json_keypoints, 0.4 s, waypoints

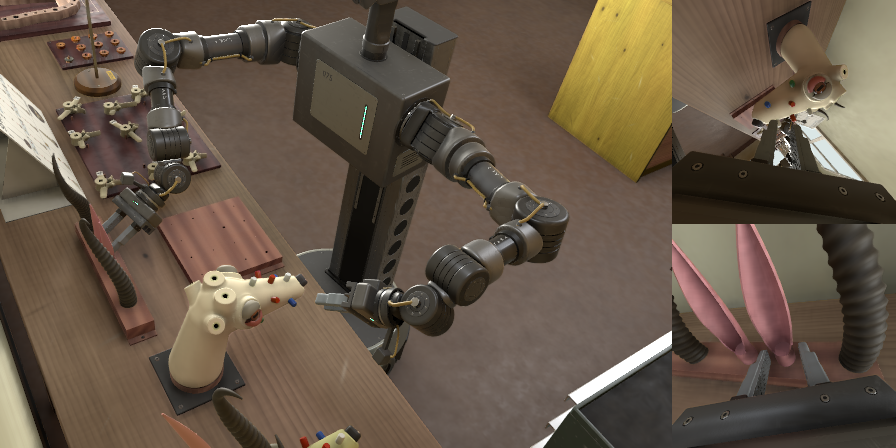R 733 -111 62, 88 6 -47, 7 -100 0, 40. L 564 419 240, 26 -82 -51, 61 -27 74, 19. Base. Camera 1166 901 1162, -56 -46 -68, -72 68 13
{"right": {"points": [627.1, -117.5, 118.3, 730.9, -80.5, 62.0, 735.0, -140.6, 62.3]}, "left": {"points": [533.2, 517.2, 301.6, 576.3, 413.5, 254.9, 552.2, 424.1, 225.7]}, "base": [0.0, 0.0, 0.000]}

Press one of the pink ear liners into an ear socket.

{"right": {"points": [636.9, -117.5, 112.6, 740.7, -80.3, 56.5, 744.9, -140.4, 56.7]}, "left": {"points": [532.9, 517.1, 301.8, 576.0, 413.4, 255.2, 551.9, 423.9, 226.0]}}
